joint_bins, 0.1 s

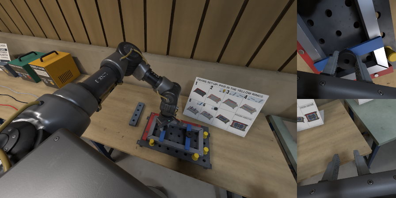R joints 64 101 -123 132 24 -29 -108, 365 -501 184, 79 0 -61, 0 -100 0, 34. L joints 93 14 -124 100 -57 -2 -122, 486 134 102, 0 0 -100, -90 44 0, 36. Torso joints 829. Base. Camera 120 40 727, 61 35 -72, 50 -87 0

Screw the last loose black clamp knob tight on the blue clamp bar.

128 128 128 128 128 128 128 78 128 128 128 128 128 128 128 121 128 128 128 128
